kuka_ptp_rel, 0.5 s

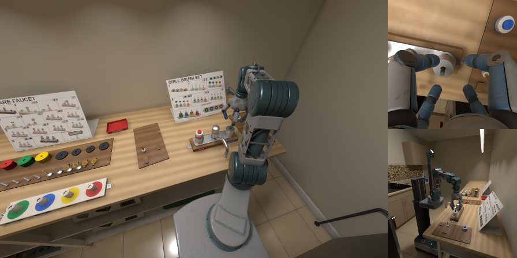R joints 41 -18 7 104 0 69 99, 509 -246 151, 1 0 -100, -54 -84 0, 67, tips 0 -43 158, 43 0 157, 0 43 158, -43 0 157. Torso joints 572. Base. Head -16 47. Camera 17 142 683, 65 -19 -73, -28 -96 0

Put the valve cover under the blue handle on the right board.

PTP_REL {A1 -1.41, A2 0.43, A3 0.03, A4 12.77, A5 0.01, A6 -12.76, A7 10.35}
